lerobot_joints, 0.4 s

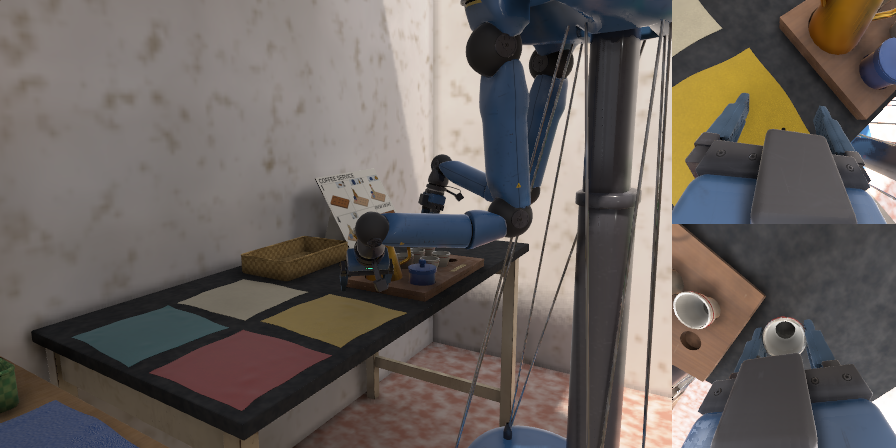R joints 15 6 102 14 -101 -62, 493 -273 890, 17 20 -96, 77 -64 0, 55. L joints 48 -13 108 42 -98 -91, 363 305 865, 45 -50 -74, -75 -67 0, 94. Torso joints 737. Base. Camera -350 1354 1255, 59 -78 -18, -80 -60 -3
{"right_j1.pos": 15.3, "right_j2.pos": 5.9, "right_j3.pos": 101.8, "right_j4.pos": 14.0, "right_j5.pos": -100.7, "right_j6.pos": -61.7, "right_grip.pos": 58, "left_j1.pos": 47.6, "left_j2.pos": -13.3, "left_j3.pos": 108.4, "left_j4.pos": 42.4, "left_j5.pos": -97.7, "left_j6.pos": -91.0, "left_grip.pos": 100, "t1.pos": 737.2, "forward.pos": 0.0, "left.pos": 0.0, "turn_left.pos": 0.0}

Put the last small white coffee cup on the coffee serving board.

{"right_j1.pos": 14.5, "right_j2.pos": -7.8, "right_j3.pos": 116.8, "right_j4.pos": 14.1, "right_j5.pos": -102.1, "right_j6.pos": -60.7, "right_grip.pos": 54, "left_j1.pos": 47.6, "left_j2.pos": -13.3, "left_j3.pos": 108.4, "left_j4.pos": 42.4, "left_j5.pos": -97.6, "left_j6.pos": -91.0, "left_grip.pos": 100, "t1.pos": 737.2, "forward.pos": -0.1, "left.pos": 0.0, "turn_left.pos": 0.0}
